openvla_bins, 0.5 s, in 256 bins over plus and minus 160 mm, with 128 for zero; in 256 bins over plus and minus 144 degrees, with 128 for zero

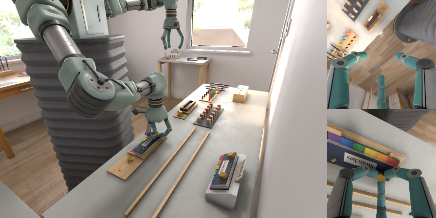R -27 119 765, 2 90 43, 62 -35 70, 15, tips 0 -17 132, 13 8 133, -14 7 132. L 46 -359 1002, 3 90 43, -71 32 -63, 75, tips 0 46 146, 39 -23 146, -39 -23 146. Base. Camera 460, -3 -90 -43

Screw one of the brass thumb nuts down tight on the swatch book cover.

129 127 127 128 122 125 36 128 123 129 133 130 129 121 134 131 128 128 128 128 128 128 134 128 128 128 128 128 128 128 128 128 128 128 128
